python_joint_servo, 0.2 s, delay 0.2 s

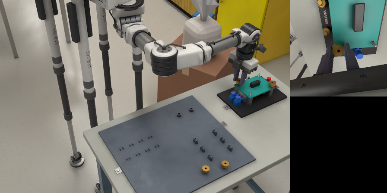R joints 27 98 -88 106 98 -90 -5, 677 212 82, 0 0 -100, 99 -11 0, 23. Torso joints 661. Base. Camera 1258 -885 1038, -54 52 -66, 70 72 0
arm.servo_j([0.478, 1.703, -1.536, 1.849, 1.709, -1.571, -0.085])
arm.gripper.move(0.023)
torso.move(0.661)
base.move(0.000, 0.000, 0.000)

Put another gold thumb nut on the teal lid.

arm.servo_j([0.474, 1.748, -1.575, 1.847, 1.739, -1.527, 0.841])
arm.gripper.move(0.019)
